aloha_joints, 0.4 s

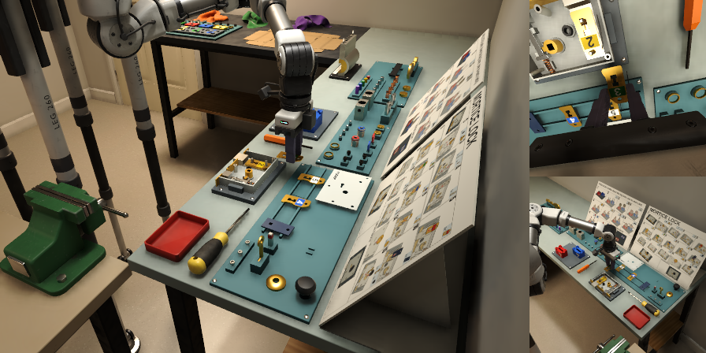R joints -60 102 101 116 84 75 127, 684 29 50, 1 0 -100, 2 100 0, 27. Torso joints 624. Camera 967 -723 529, -36 75 -56, 91 42 -2
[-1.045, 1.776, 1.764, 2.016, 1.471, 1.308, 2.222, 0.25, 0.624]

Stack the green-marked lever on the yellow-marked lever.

[-1.115, 1.804, 1.757, 2.248, 1.500, 1.282, 2.059, 0.00, 0.624]
